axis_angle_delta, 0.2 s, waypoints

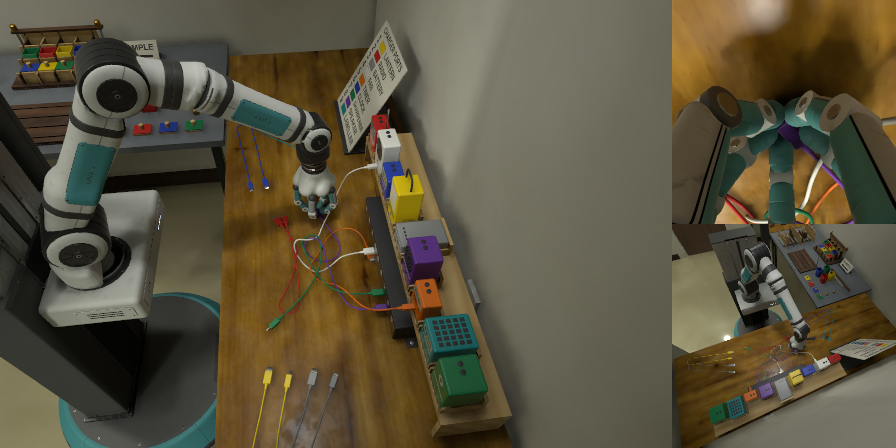R 559 159 16, 0 -1 -100, 38 -92 1, 17, tips 0 -13 144, 12 -3 147, 12 14 145, -12 13 146, -12 -3 146. Base. Camera 507 -608 906, 9 62 -78, 99 -13 1

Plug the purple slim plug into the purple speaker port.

position: -0.5 1.1 0.0; rotation: 0.84 0.54 0.08 0.1; gripper: 0.2; thumb: 0.0 0.1 -0.1; index: -0.8 0.2 -0.4; middle: -0.5 -0.3 -0.2; ring: 0.5 -0.3 -0.3; little: 0.6 0.2 -0.4
base: 0.0 0.0 0.0
